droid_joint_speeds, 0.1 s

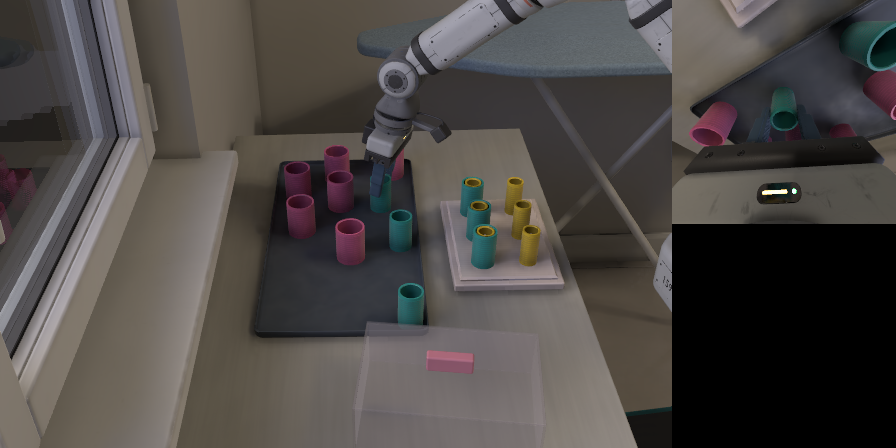R joints 31 37 94 0 39 0, 589 -317 56, 16 -9 -98, 52 86 0, 36. Torso joints 372. Camera 796 889 821, -8 -82 -57, -99 13 -4

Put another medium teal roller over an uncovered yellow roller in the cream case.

[0.00, -0.05, -0.02, 0.00, 0.07, 0.00, 0.70, 0.001]
